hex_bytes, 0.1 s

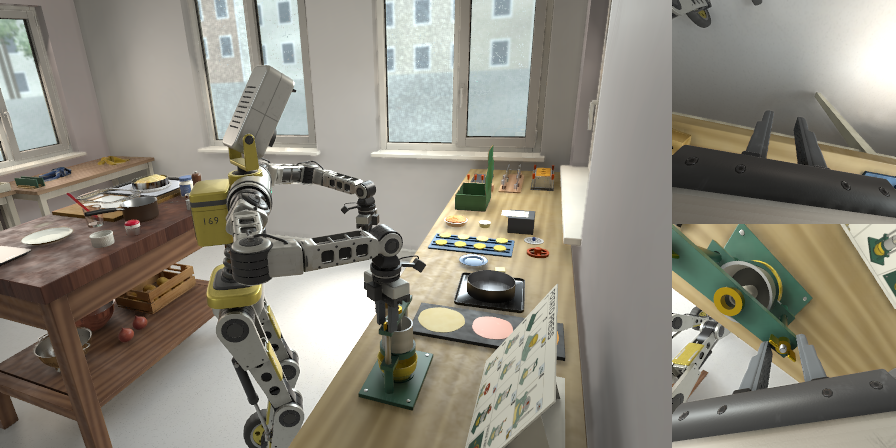R 82 596 928, -1 100 0, 54 1 -84, 32. L 80 680 1628, 0 100 0, 40 0 92, 28. Base. Camera 807, -2 35 94, 100 6 0

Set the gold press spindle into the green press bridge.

8157F07808007FE7E5B47800800800800800800BF4800800800
